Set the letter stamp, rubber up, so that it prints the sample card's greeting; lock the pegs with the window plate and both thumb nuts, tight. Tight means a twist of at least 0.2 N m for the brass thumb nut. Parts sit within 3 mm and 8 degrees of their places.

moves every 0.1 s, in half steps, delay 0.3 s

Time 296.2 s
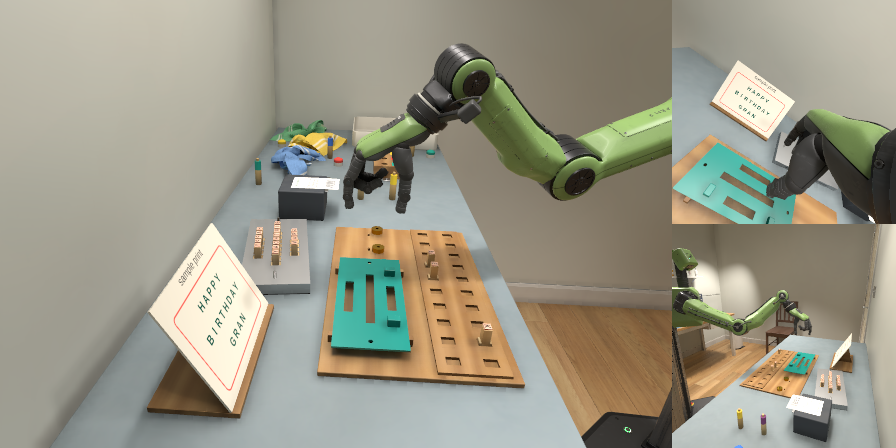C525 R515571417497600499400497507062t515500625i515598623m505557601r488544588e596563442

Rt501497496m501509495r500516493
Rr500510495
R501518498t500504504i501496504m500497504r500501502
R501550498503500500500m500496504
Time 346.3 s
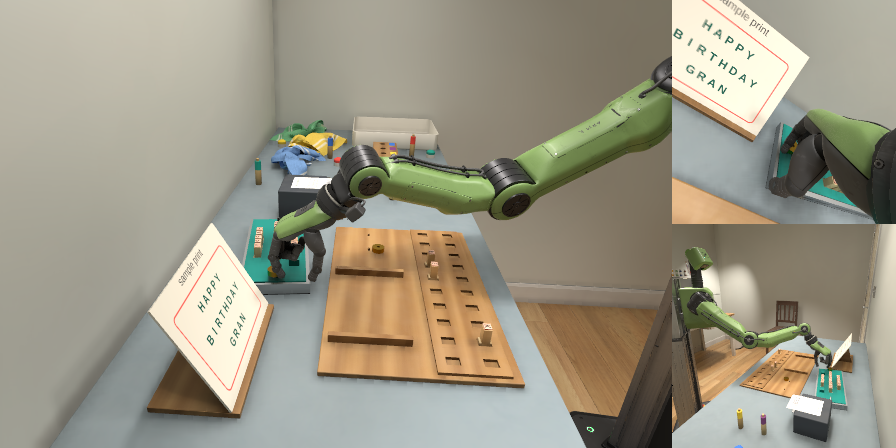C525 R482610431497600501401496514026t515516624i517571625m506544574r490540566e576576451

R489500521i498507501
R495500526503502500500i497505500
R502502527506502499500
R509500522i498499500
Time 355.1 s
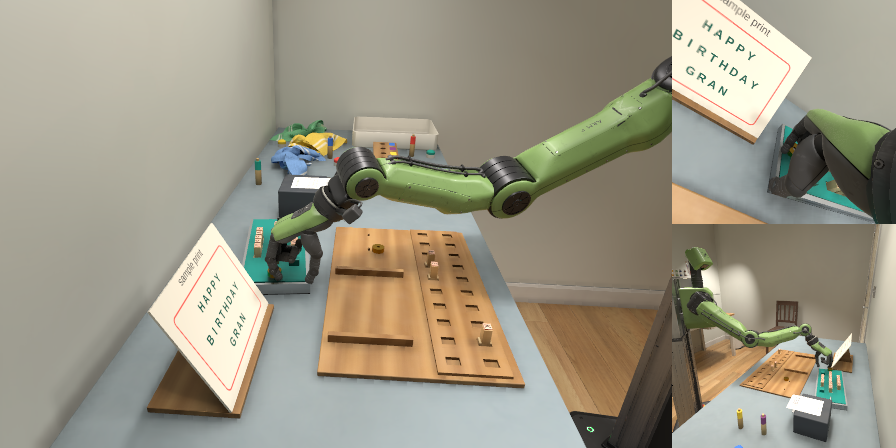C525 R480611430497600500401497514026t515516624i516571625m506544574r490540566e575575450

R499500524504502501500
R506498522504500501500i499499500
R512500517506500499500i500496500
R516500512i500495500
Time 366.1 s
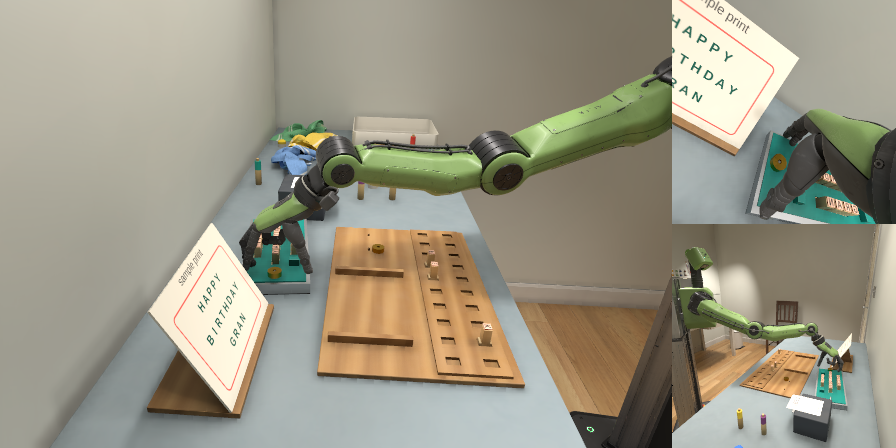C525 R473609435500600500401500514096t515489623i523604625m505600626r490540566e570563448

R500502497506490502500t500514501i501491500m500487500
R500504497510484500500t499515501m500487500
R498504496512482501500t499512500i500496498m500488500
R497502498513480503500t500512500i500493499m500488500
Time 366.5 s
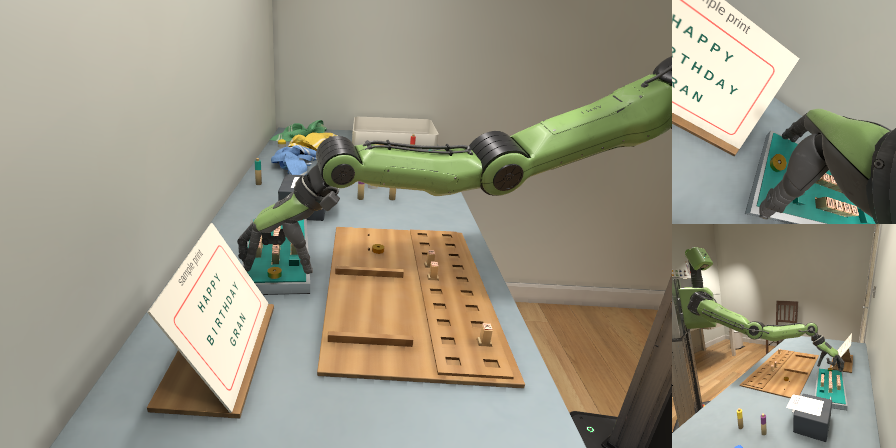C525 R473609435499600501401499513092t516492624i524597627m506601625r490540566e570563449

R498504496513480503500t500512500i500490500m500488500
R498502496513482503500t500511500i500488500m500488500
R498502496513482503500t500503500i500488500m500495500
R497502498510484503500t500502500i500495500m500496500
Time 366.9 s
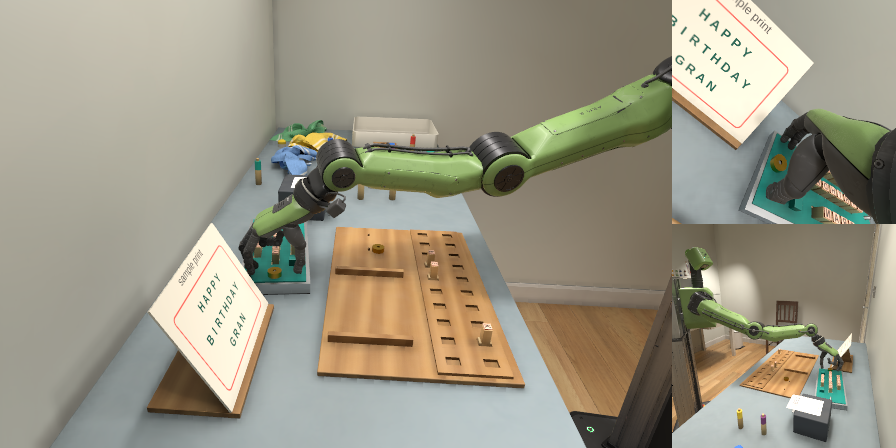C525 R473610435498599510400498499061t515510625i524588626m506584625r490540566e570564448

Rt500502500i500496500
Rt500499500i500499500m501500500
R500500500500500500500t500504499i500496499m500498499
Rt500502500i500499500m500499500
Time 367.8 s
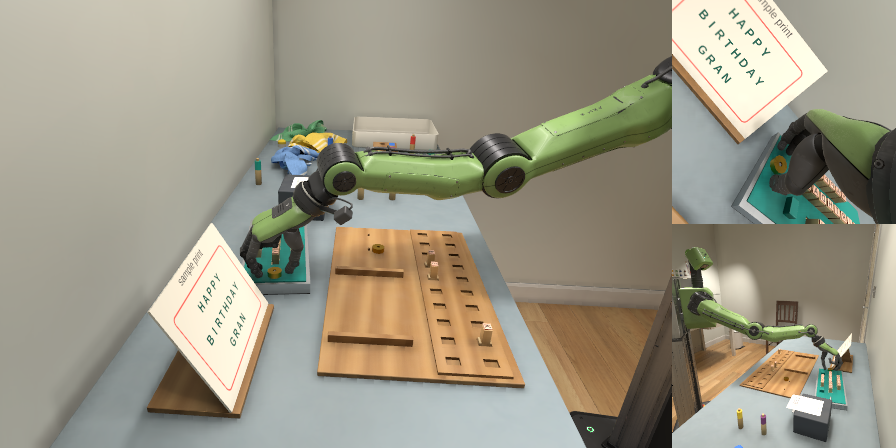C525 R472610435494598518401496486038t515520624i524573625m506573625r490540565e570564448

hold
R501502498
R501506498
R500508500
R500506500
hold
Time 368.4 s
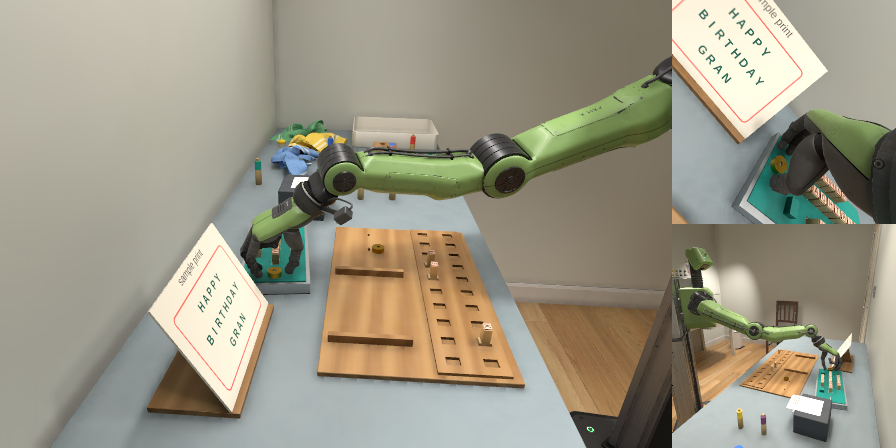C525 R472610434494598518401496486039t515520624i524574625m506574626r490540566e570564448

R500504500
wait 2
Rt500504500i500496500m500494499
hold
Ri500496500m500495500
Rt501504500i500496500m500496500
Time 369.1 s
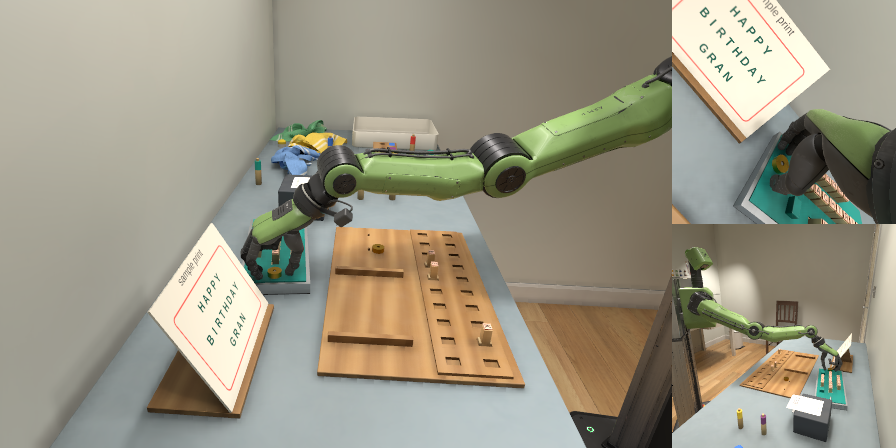C525 R472611434494598517401496486039t515520624i524574625m506574626r490540566e570564447

Rt501499500i500496500m500496500
Ri500496500m500495500
Ri500496500m500496500
Ri500496500m500495500
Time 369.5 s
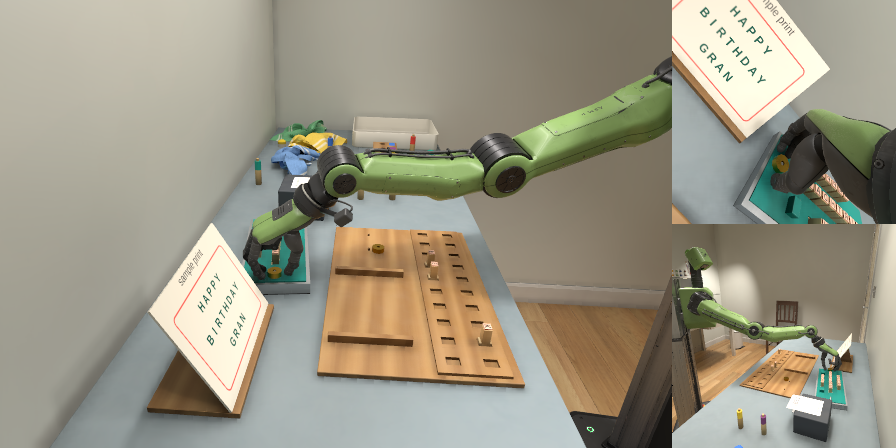C525 R472611435494598517401497486031t514522624i524569625m506567625r490540566e570564447

Ri500495500m500501500
Ri500495500m500501500
Ri500495500
Ri500497500
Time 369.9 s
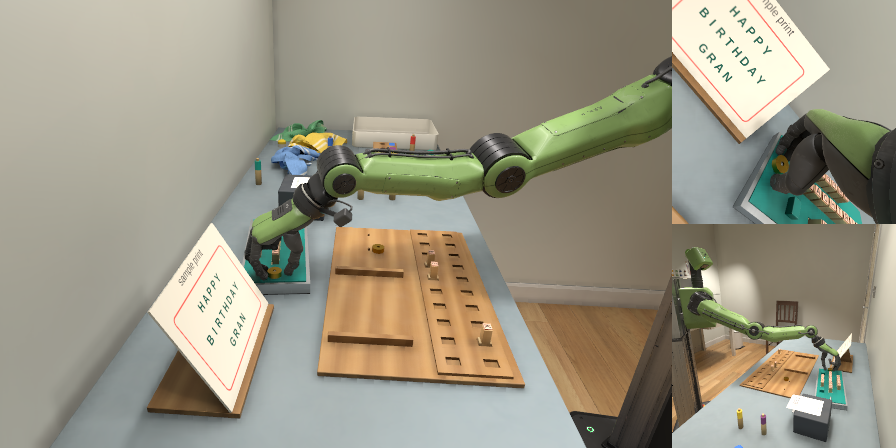C525 R472611434494598517401496486027t515521624i524563625m506562626r490540566e570564447

Rt501511498i499495498m500495498r500500499
Rt502523495i498490496m499489496r500500497
Rt503532489i497485493m499485493
Rt502528490r500500497
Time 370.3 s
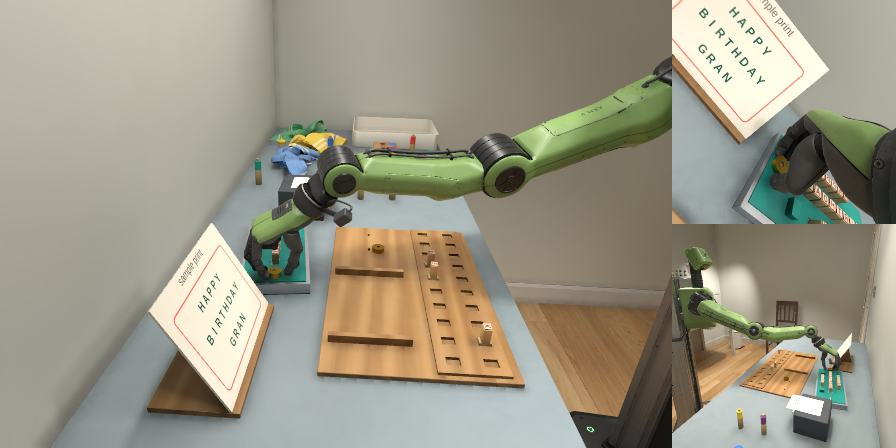C525 R472611434494598517401496486026t515521624i524560626m506563625r490540566e570564447

Rt502529489i497484494m500485493r500500497
Rt502528490r500500497
R502502501498504499500m499484493r500500497
R500504503490514497500r500501497
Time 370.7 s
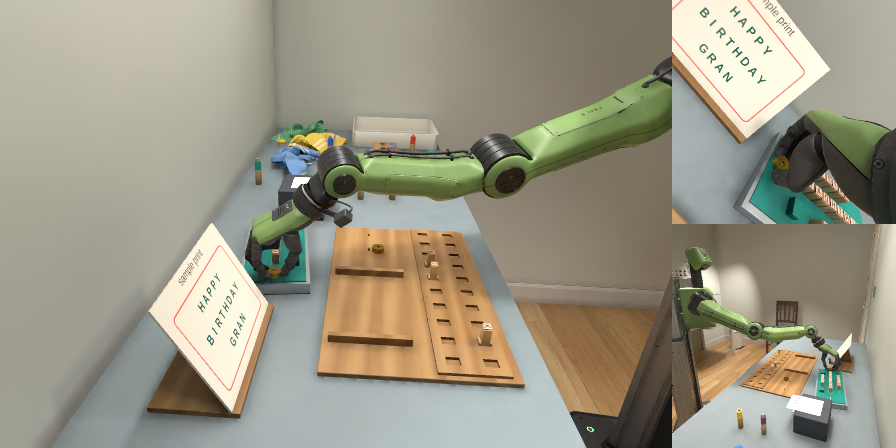C525 R472611434494598517401496486017t516528623i524559625m506561625r490540563e570564447

R499504504482524497500
R499504504480528500500r500501498
R499504504480528500500
R499504504480528500500t505529489r500501498
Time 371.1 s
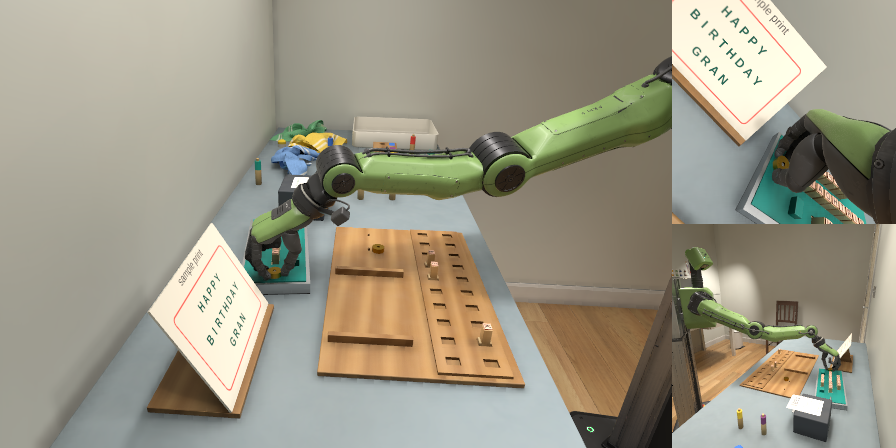C525 R472611434496599513400497493017t515528624i524558625m506561625r490541559e570564447

R502504504480530503500
R502504504479530504500
R500504503482524504500
Rt508529489r500501500
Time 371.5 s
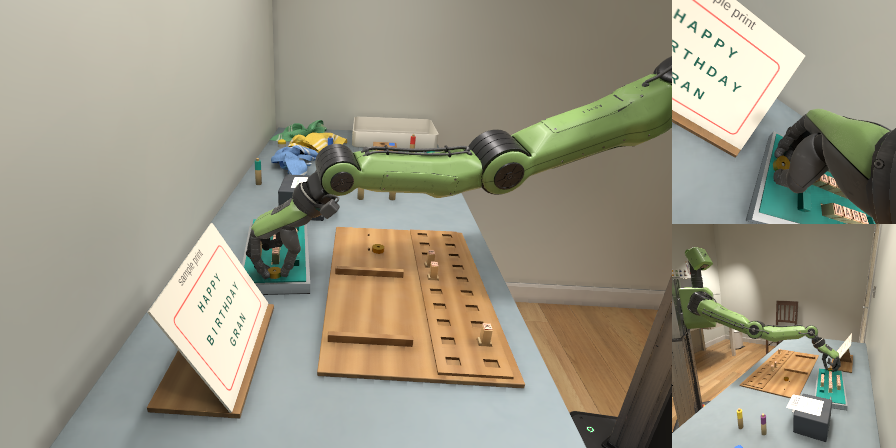C525 R472611434497600499401497514016t512528623i524558625m506561625r490542556e570563448

R500504500497504500500
hold
hold
hold
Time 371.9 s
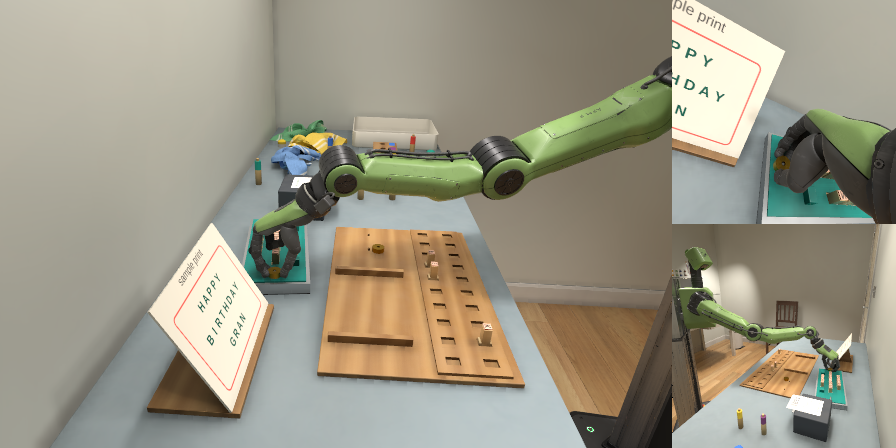C525 R472611435494599490404496527016t512528623i524558625m506561625r490543556e571566450

hold
Rt509529489
hold
hold
Rt505518495i498491497m500490496
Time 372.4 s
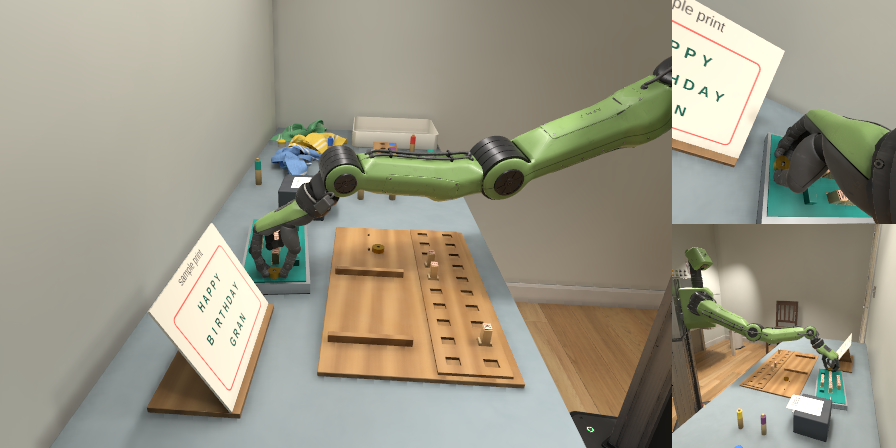C525 R472611435494599490404497527016t513528623i524558625m506561625r490543556e571566450

Rt500503499i500498499m500498499
Rt499499500i500501500m500501500
Rt500498500i500502500m500502500
Rt500497500i500504500m500503500
Rt501495500i500509500m500507500r500499501
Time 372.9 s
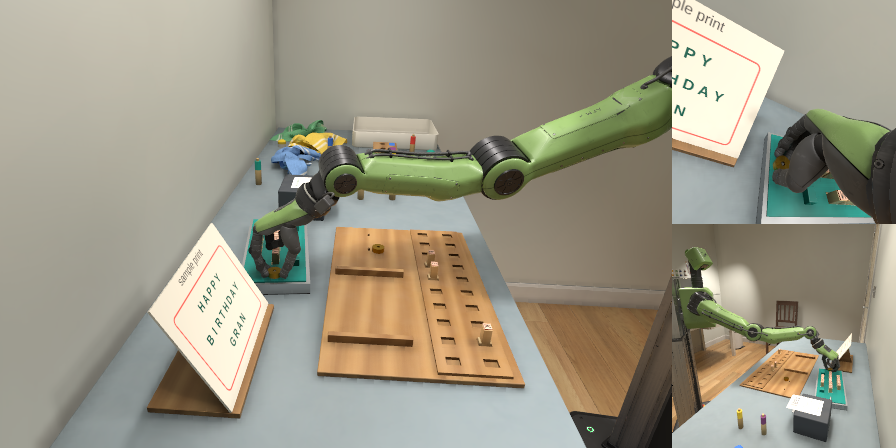C525 R472611435494599490404497527018t514527624i524559625m506561625r490543556e571566450

Rt502490500i500513500m500513500r500499505
Rt502489501m500513500r500497506
Rt502490501i499505500m500507500r500498507
Rt502493501i499502500m500500501r500499505
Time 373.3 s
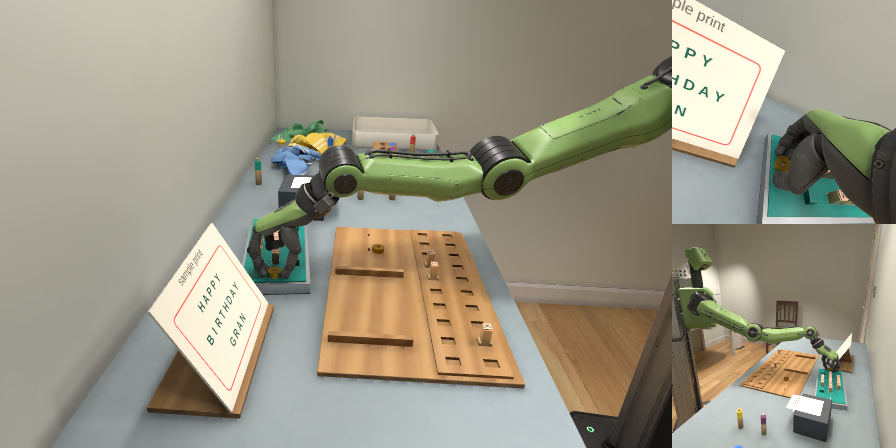C525 R472612435494599490404497527025t513525623i524564625m506565625r490543556e571566450

hold
Rm500498500
Rt501499501r500500501
Rt500507500i500497500m500497499
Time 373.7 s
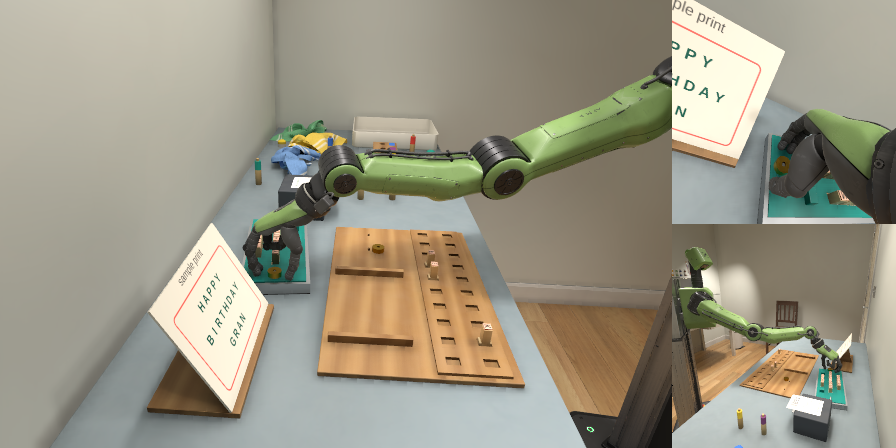C525 R472611434494599490404497527044t515516624i524574625m506576625r490540564e571566449

Rt501517497i500492498m500493498r500500498
R500504500503496500500t502527494i499488498m500489497r500500497
R499502502511486499500t499499500i500504500m500503501r500500501
R499498502517476498500t499490502
R499500502520472497500t498488502i501508501
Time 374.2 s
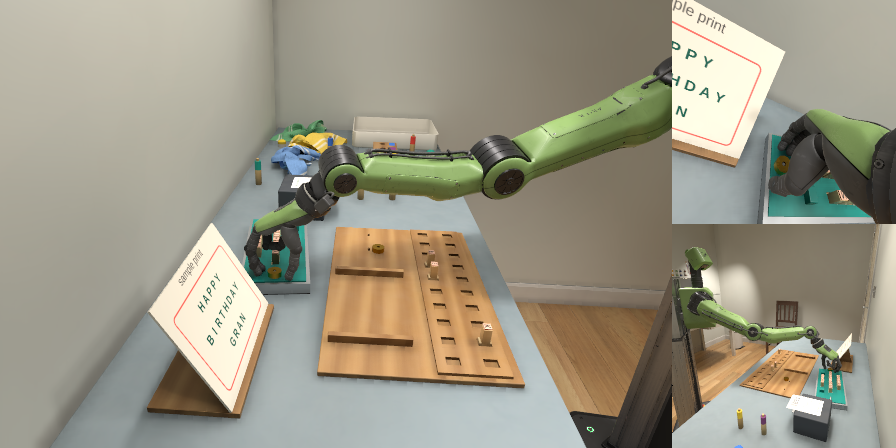C525 R472611434494599490404497527035t516521624i523570625m506571624r490540565e571566449

R500502497520472497500t499491501
R501502496520472497500t498493501
R501504496520472500500
R501504498522472501500
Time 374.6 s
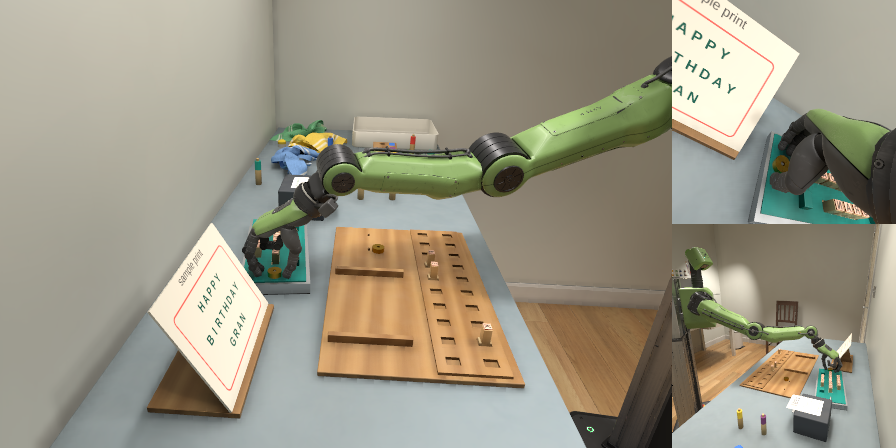C525 R472611435496600500401496513037t516521624i524574625m506574625r490540566e570564448

R501506498519476502500t499499500
Rt499500500
R501506498503496500500t499502500
hold
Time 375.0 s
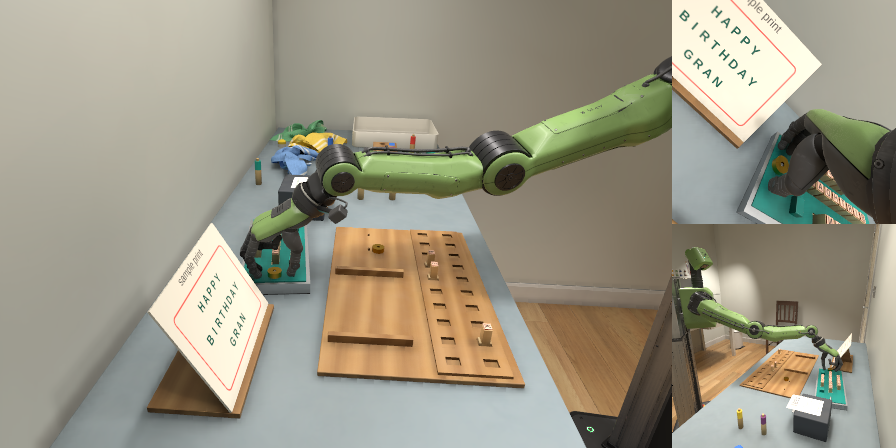C525 R472611435495599514400496492044t515515625i524574625m506574625r490540566e570563447

Rt499503499
Rt499503499
Rt499504499
Rt501505500i500496500m500495500
hold
Rt501504500i500496500m500495500
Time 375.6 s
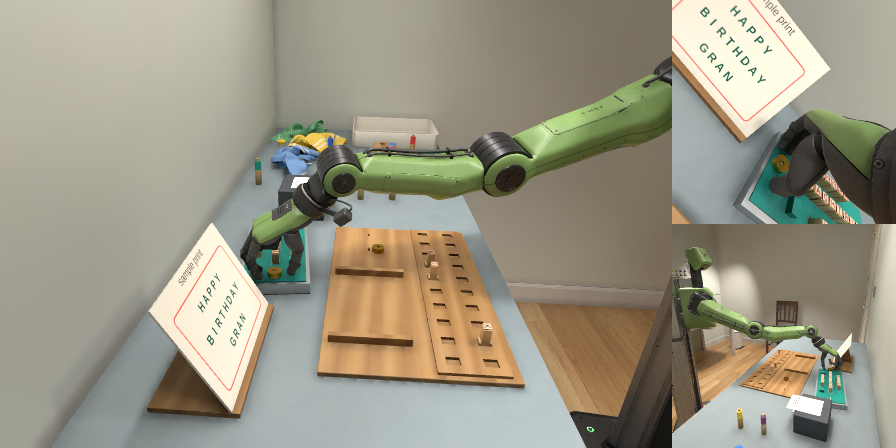C525 R472611435495598518401497486042t514517624i524574625m506574625r490540566e570564447

Rt501504500i500496500m500495500
Rt501504500i500496500m500495500
Rt501504500i500496500m500495500
Rt501500500i500496500m500495500
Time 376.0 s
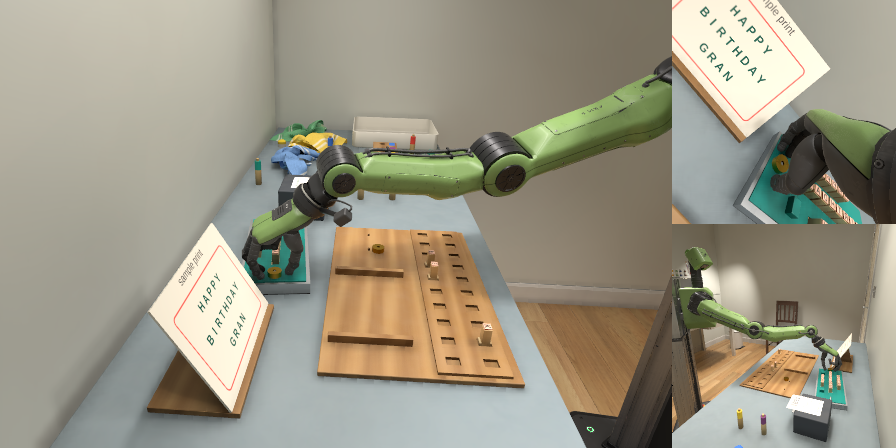C525 R472611435495598518401497486034t514521624i524570625m506569625r490540566e570564447

Ri500496500m500495500
Ri500496500m501500500
R500504500i500496500
Ri500496500
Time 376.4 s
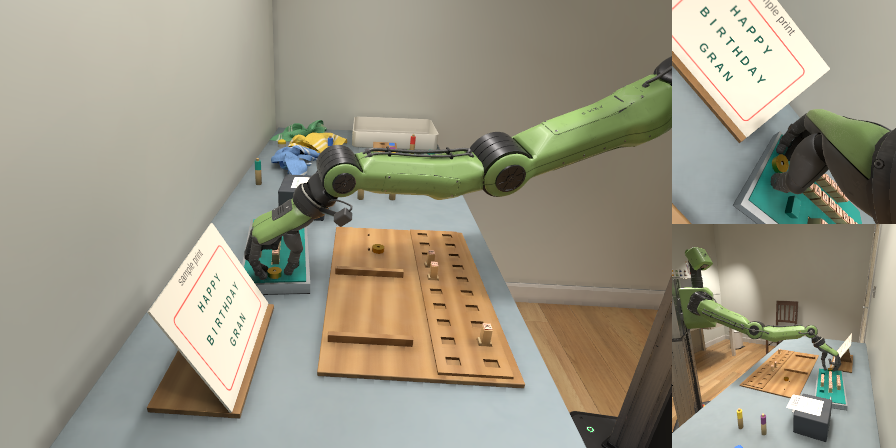C525 R472611435494598518401497486028t514522624i524566625m506563625r490540566e570564447

Ri500495500
Ri500495500
Rt500505499i499498499m499498499
Rt501517496i498493497m499492497r500500498
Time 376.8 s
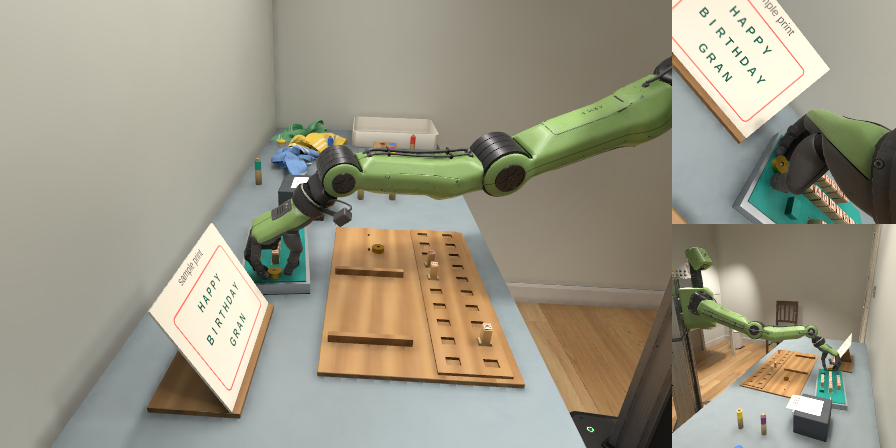C525 R472611435494598517401497486026t515521624i524561625m507563625r490540566e570564447

Rt503528492i497488495m499487495r500500497
Rt503530489i498485494m499486493r500500497
Ri498485494r500500497
Rt504530489i497484494m500485493r500500497
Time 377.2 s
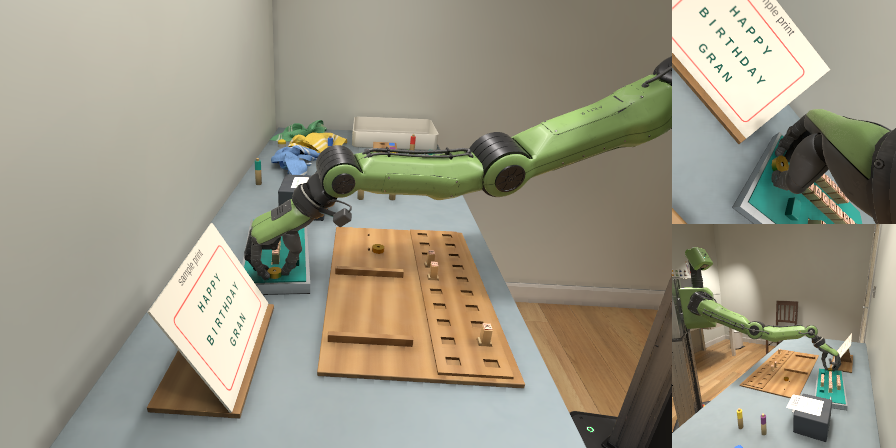C525 R472611434494598517401496486019t515526623i523559625m506560624r490540565e570564447

Rr500500497
R500504503497504500500r500500497
R500504503491514498500
R500504503484522498500r500501497
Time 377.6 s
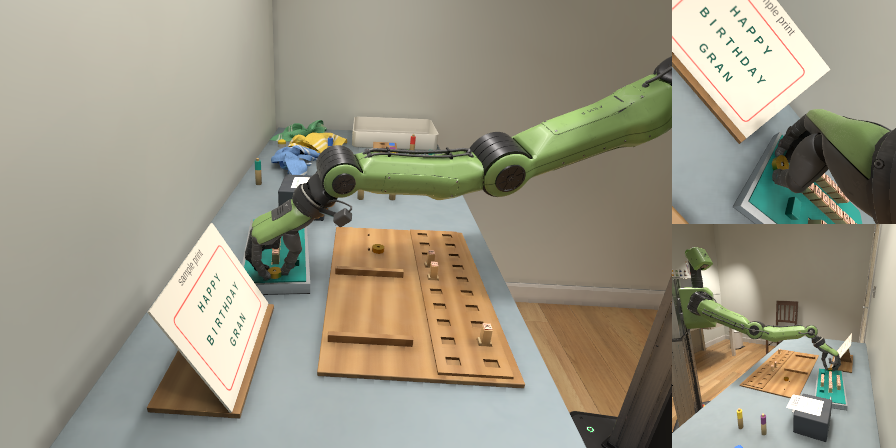C525 R472611434494598517401497486017t514527624i524559625m506560624r490540561e570564447

R499504504481526498500
R500504503482526501500
R500504503482526501500t507530489r500501499
R500506503482528501500
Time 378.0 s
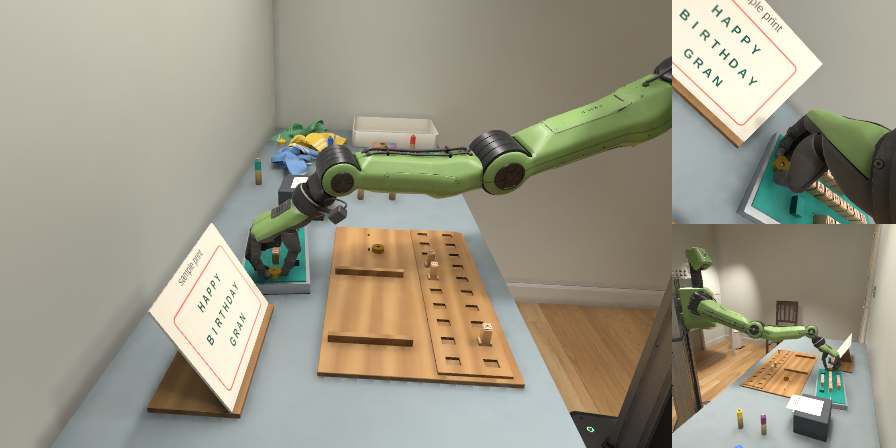C525 R472611434496599510400496497017t513527624i523558625m507560625r490541557e570563447

R500506503482528501500
R502506501483524502500
R502506501
hold
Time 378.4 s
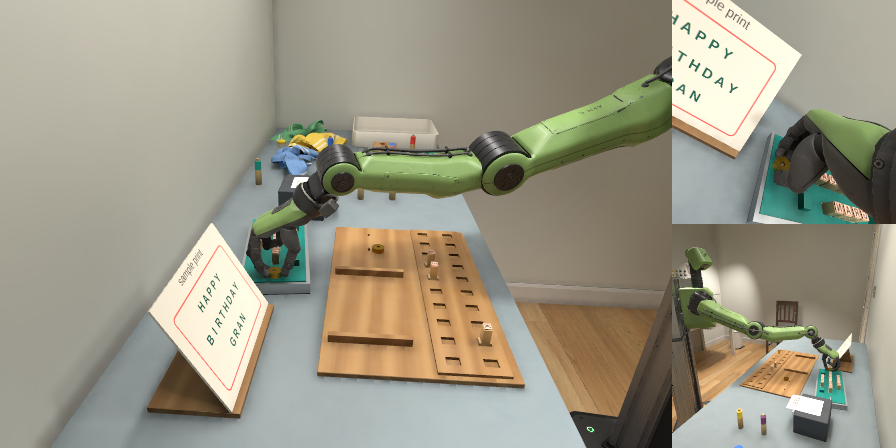C525 R472611435496600497401496516017t512527624i523558625m507560624r490542556e570563448

hold
R502504501
hold
hold
Rt506530489i498487495r500501500
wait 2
Rt503519494i498492497m498490496
Rt500503499i499499499m500498499
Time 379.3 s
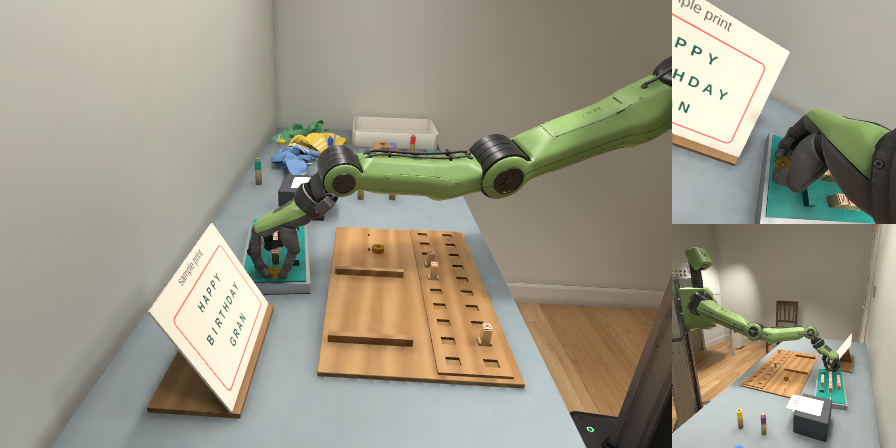C525 R472611435495600492403497524016t515528624i523557625m507561625r490543556e570565449

Rt499499500i500501500m500501500
Rt500498500i500502500m501502500
Rt500497500i500503500m500503500
Rt500494500i500508500m500506500r500499501
Rt500489500i500516499m500512500r500498505
Rt500488501i500512500m499509501r500499505
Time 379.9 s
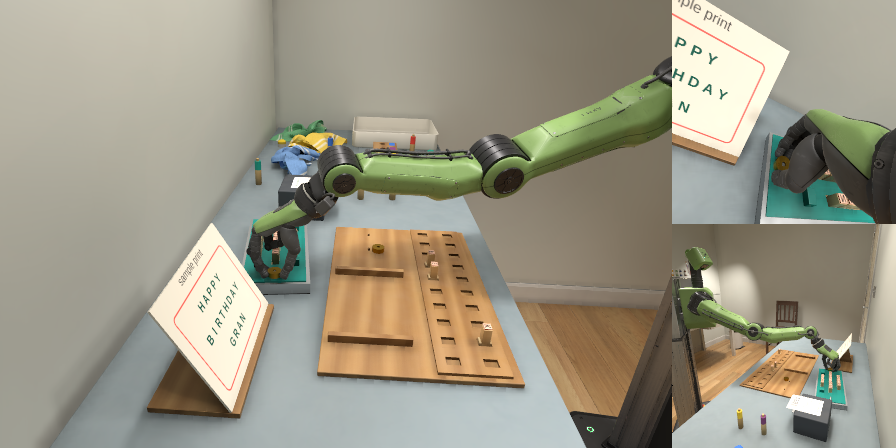C525 R472611435495600492403497524020t515526624i524559625m507563625r490543556e570565449

Rt500490501r500499506
Rt500493501i500501501r500499505
Rr500499504
Rt500499501
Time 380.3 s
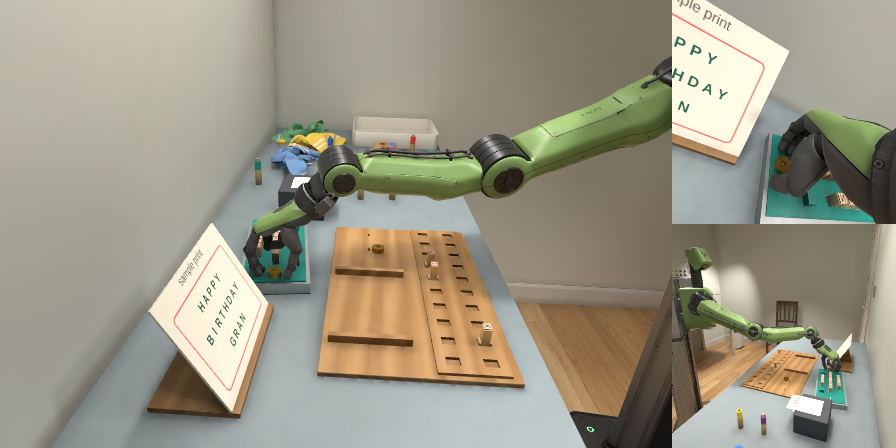C525 R472612435495600492403497524040t515519624i524573625m507573625r490542560e570565449

Rt500506500i500498500m500498499
Rt501512498i500495499m500495498r500500498
Rt501518497i499493499m500493498r500500497
R500504500503496500500t500501500i500502500m500502501r500500501
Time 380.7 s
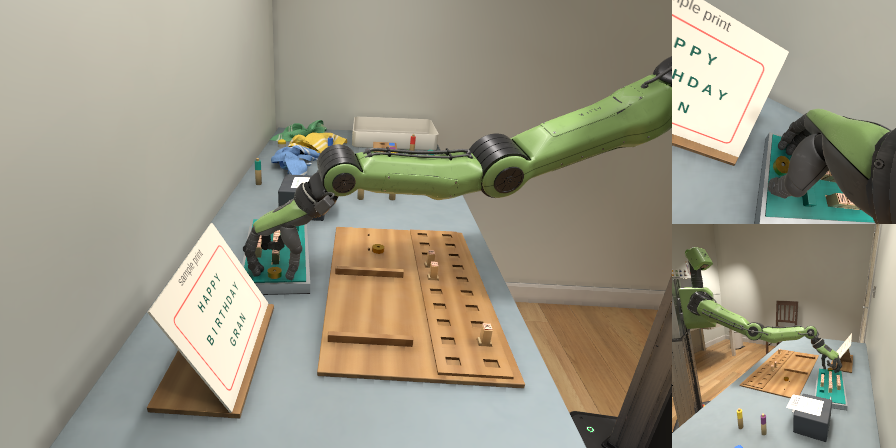C525 R472611435495600492403497524044t515515625i524574626m506574626r490540566e570565449

R500502500510486500500t499493501
R500500500516478499500t499491501
R501502498517476498500t499492501
R500502497517474498500t499494501
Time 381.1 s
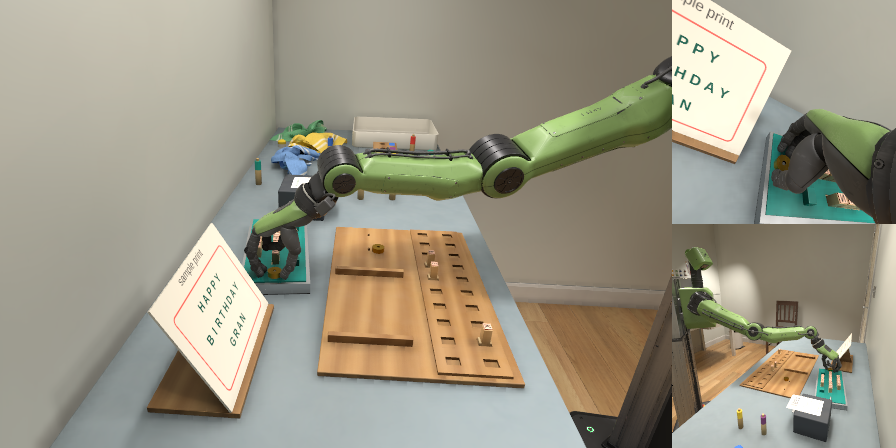C525 R472612435496600494402497522031t516526623i523571625m506571625r490540565e570565449

R500504497518474499500t499495501
R502504497518474499500
R504506498520474500500t497496501
R501506498517478501500
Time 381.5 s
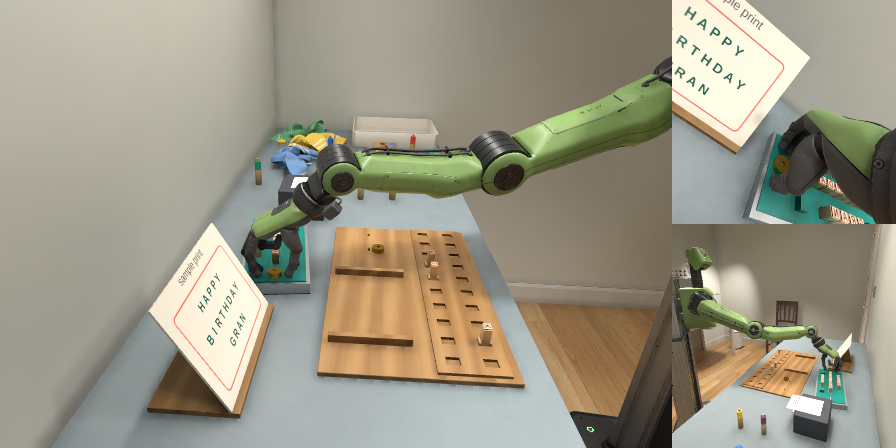C525 R472611435497600506400496504040t516519624i523574625m506574625r490540566e570563448

R500506500510488500500t497496501
Rt498497500
Rt498498500
Rt499499500
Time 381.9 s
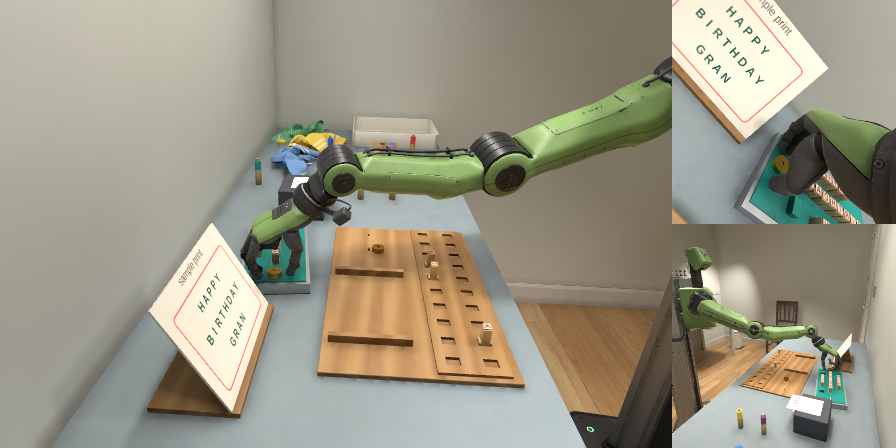C525 R472611434495598517401497487041t515518625i523574625m506574625r490540566e570563447

Rt499500500
hold
Rt500506500i500495500m500495500
Rt501507499
Rt501508499i500495500m500494500
Rt501507500i500495500m500494500
Ri500495500m500494500
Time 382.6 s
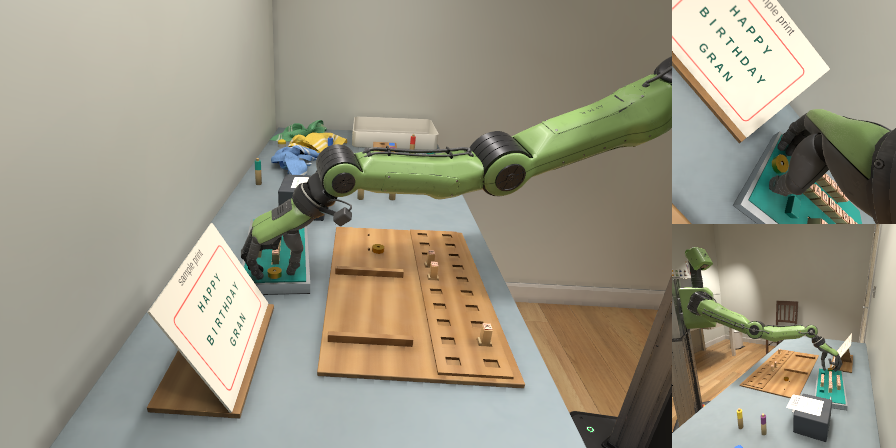C525 R472611435495598517401497486038t514518625i523571625m506571626r490540566e570563447

R500506500500500500500t500504500i500495500m500494500
R500506500t500506500i500495500m500494500
Rt500506500i500495500m500497500
Rt501501499i500494499m500500499
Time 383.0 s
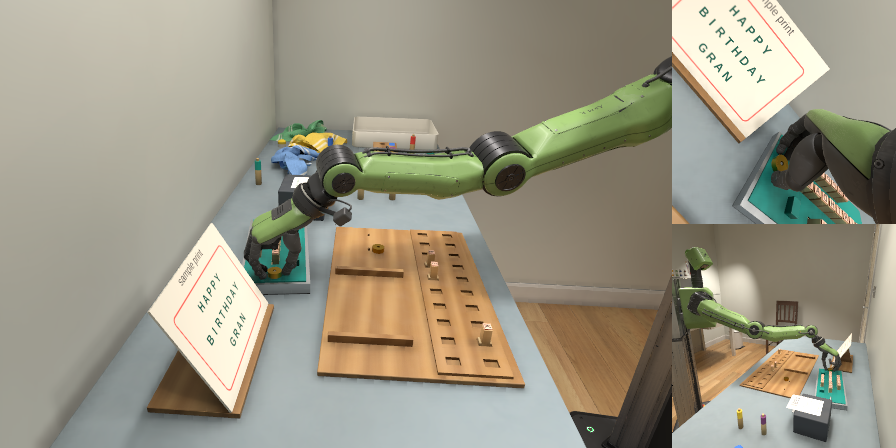C525 R472611435495598517401497486024t515525625i524565625m506564626r490540566e570563447

Rt501504499i500498500m500497499
Rt502515496i499495498m500492497r500500499
Rt503527492i498490497m499487495r500500497
Rt504537486i497485494m499483492
Rt504535486r500500497
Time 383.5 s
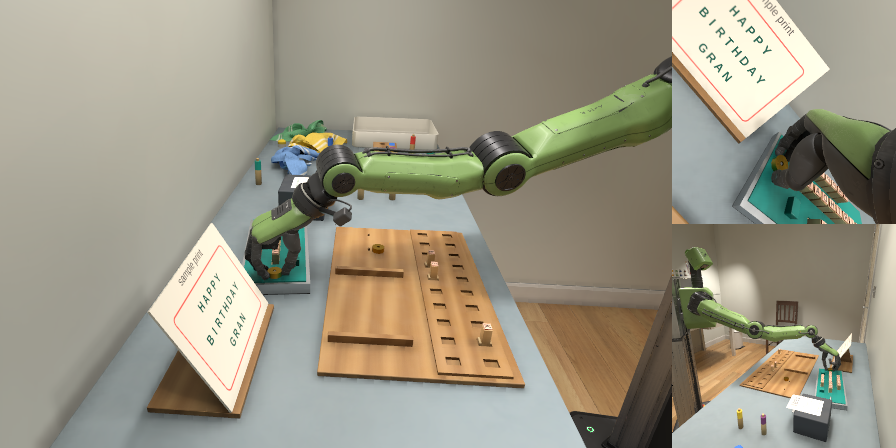C525 R472611435494598517401497486020t515526625i524561626m506561626r490540566e570563447

Ri498485494r500500497
hold
R500506500497504500500r500500497
R500506500490514500500
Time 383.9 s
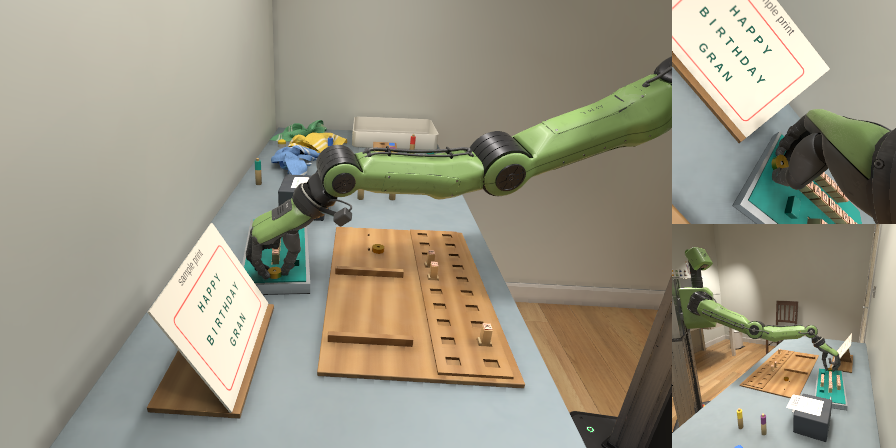C525 R472611435495598517401497486017t515529625i523560625m507561626r490541562e570563447

R499504502484522498500r500501497
R499504502481524498500
R499506502482526501500
R499506502480526503500t507534486r500501498
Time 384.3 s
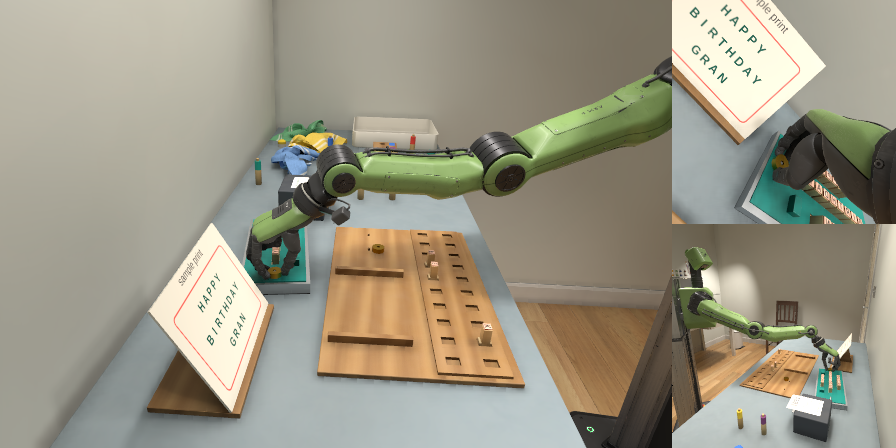C525 R472611435496599513400497493017t514529625i524560625m507561626r490541559e570564447

R499506502482526501500
R499506502480526503500
R499506502485524503500t511534486m498481491r500501500
R500506500490514503500
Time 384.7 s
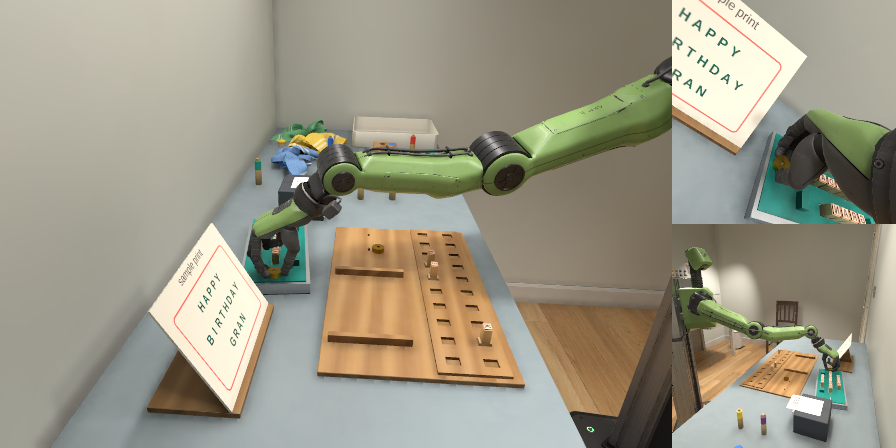C525 R472611435496600501401496511016t510529624i524559625m507561626r490542556e570564448

Rt514534486
hold
hold
Rt516534486
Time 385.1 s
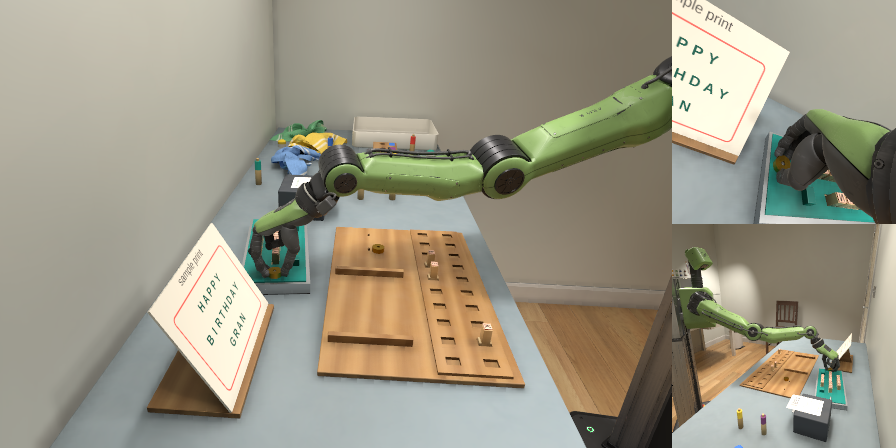C525 R472611435494600493403496524016t508530624i524558625m507562626r490543556e571566449

hold
hold
Rt511522494i498492497m499488495
Rt502504499i500499499m500498499
Rt500499500i500501500m500501500
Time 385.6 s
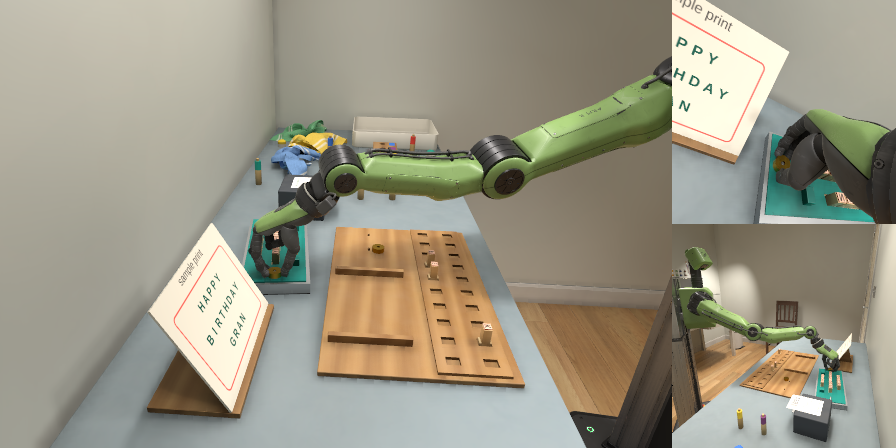C525 R472611435494600493403496523016t509529624i524559625m507562626r490543556e571566449

R500506500t500498500i500502500m500502500
R500506500t501497500i500504500m500503500
Rt502495500i500507500m500506500r500499502
Rt505488500i500512500m499512499r500499505
Rt508488500m499512499r500497506
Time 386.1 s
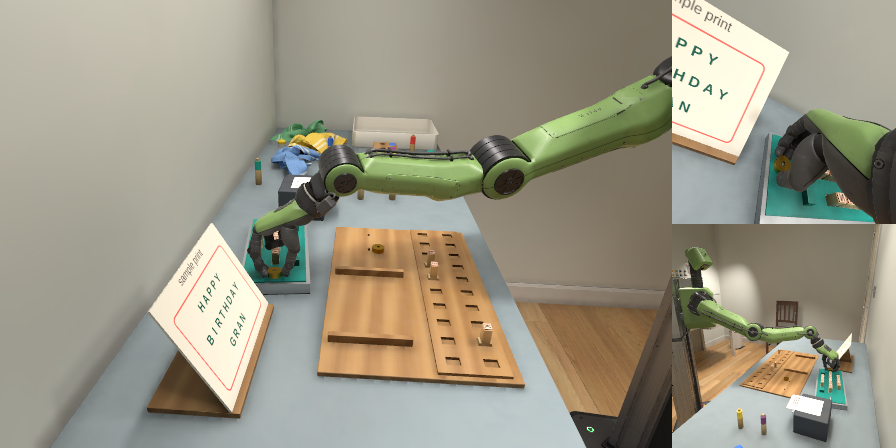C525 R472611435494600493403496524020t508527624i525561625m507564626r490543556e571566449

Rt508489500i499506500m499507499r500498506
Rt507493500m500500501r500499505
Rt504496501m500498501
Rt502498501m500501500r500500502
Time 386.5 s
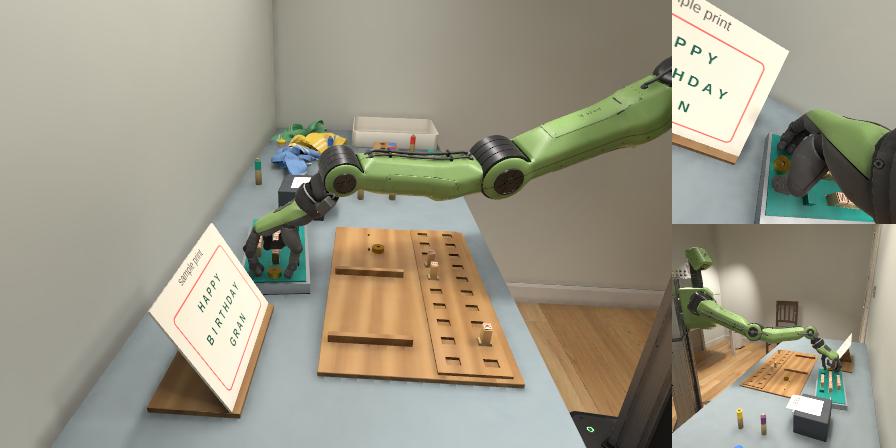C525 R472611435495600492403497524041t513519623i525573625m506576625r490541562e571566449

Rt499513500i499496500m500496499r500500499
Rt499524496i499491499m500491497r500500497
Rt501534491i499486497m500486496
R499504502503496500500t498494501i501505501m500502501r500500502
